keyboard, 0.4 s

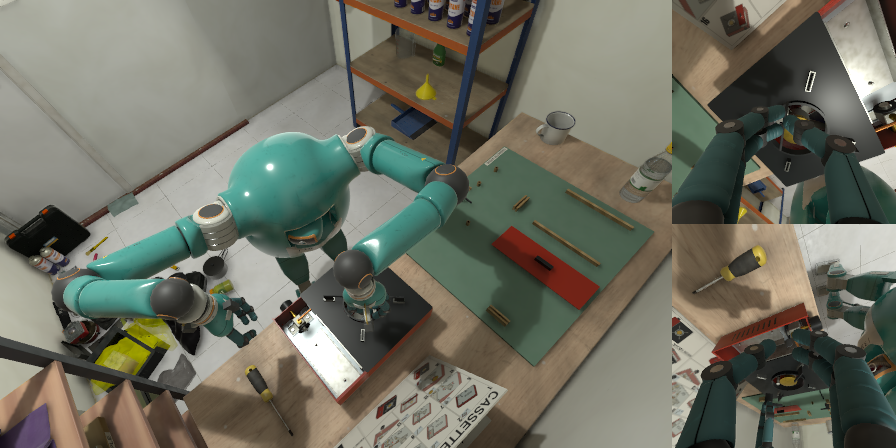R -305 771 241, 25 96 7, -33 2 95, 17, tips 0 -18 145, 12 17 147, -12 16 146. L -21 807 276, 10 99 1, -99 10 -5, 0, tips 0 8 145, 12 -6 146, -12 -8 146. Base. Camera 972, -11 83 54, 99 13 0

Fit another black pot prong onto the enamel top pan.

L> a24 f21 s30 e3
